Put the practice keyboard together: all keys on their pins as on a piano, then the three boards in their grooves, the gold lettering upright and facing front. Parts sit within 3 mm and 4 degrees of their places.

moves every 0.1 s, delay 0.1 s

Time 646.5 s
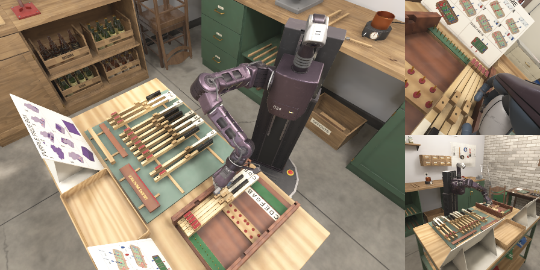C552 R521718358498600498424498435024t513514590i514564591m506536562r492534555l482533550e504644424

R468500544e474502548
R468500544e477504552
R468501544e480508555
R468500544501500500500e481518561
R468500543e485528564
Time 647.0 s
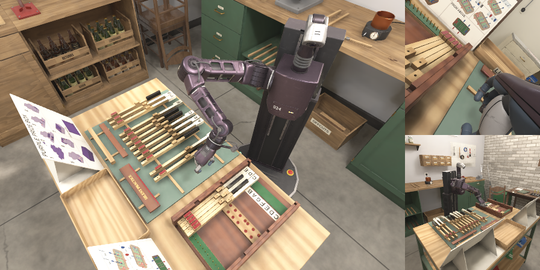C552 R503718382499600499424498435024t513514590i514564591m506536562r492534555l482532550e491649453

R468501544e491534568
R468501545e499534568
R468500544e506532564
R468500543
R467500544
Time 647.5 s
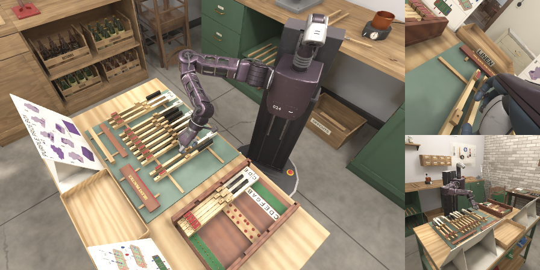C552 R487718403499600499424498435024t513514590i514564591m506536562r492534555l482532550e492666488

R467500543
R468500543
R467500543501500500500
R467500543
R467500543e521515525
